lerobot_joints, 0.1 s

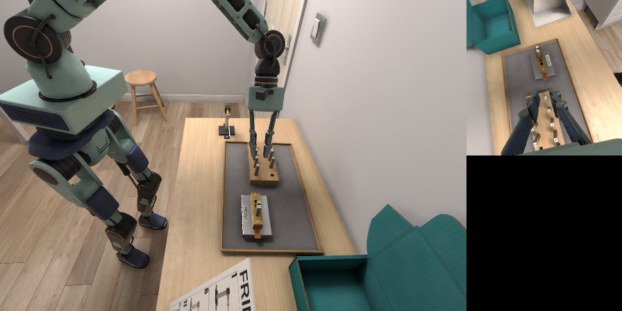R joints -28 51 -24 83 -10 49 96, 622 6 148, 10 -43 -90, -97 -23 0, 25. Torso joints 438. Base. Camera 625 -472 586, -12 70 -71, 97 22 6
{"j1.pos": -27.8, "j2.pos": 50.8, "j3.pos": -23.7, "j4.pos": 83.1, "j5.pos": -10.5, "j6.pos": 48.5, "j7.pos": 96.2, "grip.pos": 18, "t1.pos": 437.6, "forward.pos": 0.0, "left.pos": 0.0, "turn_left.pos": 0.0}

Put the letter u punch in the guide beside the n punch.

{"j1.pos": -31.8, "j2.pos": 51.9, "j3.pos": -23.3, "j4.pos": 81.8, "j5.pos": -9.6, "j6.pos": 50.8, "j7.pos": 99.6, "grip.pos": 18, "t1.pos": 437.6, "forward.pos": 0.0, "left.pos": 0.0, "turn_left.pos": 0.0}
